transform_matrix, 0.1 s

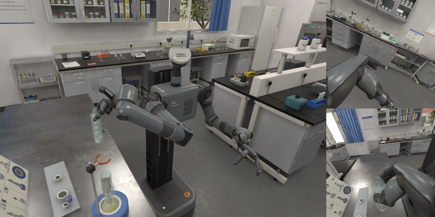R 176 -532 443, -24 -62 -74, -92 38 -2, 35, tips 17 21 124, 26 73 125, 6 73 124, -14 43 57. L 562 126 119, 35 -79 -51, -91 -41 -1, 96, tips 17 13 122, 29 -106 123, 6 -107 125, -18 -107 121. Base. Camera 978 -711 887, -74 49 -46, 54 84 3
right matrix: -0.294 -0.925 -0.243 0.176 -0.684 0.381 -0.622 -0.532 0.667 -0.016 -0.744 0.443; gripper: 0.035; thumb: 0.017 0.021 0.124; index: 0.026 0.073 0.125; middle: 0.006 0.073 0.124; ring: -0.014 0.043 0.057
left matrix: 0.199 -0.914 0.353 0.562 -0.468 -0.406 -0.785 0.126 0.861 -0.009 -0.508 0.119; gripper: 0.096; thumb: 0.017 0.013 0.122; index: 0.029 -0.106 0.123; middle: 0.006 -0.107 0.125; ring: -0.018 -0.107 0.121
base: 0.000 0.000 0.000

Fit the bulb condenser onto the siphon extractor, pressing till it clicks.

right matrix: -0.293 -0.924 -0.244 0.176 -0.681 0.381 -0.626 -0.530 0.671 -0.017 -0.741 0.444; gripper: 0.021; thumb: 0.021 0.057 0.111; index: 0.024 0.054 0.120; middle: 0.006 0.055 0.118; ring: -0.013 0.043 0.057
left matrix: 0.198 -0.914 0.354 0.561 -0.467 -0.405 -0.786 0.128 0.862 -0.009 -0.507 0.119
base: 0.019 0.001 0.099
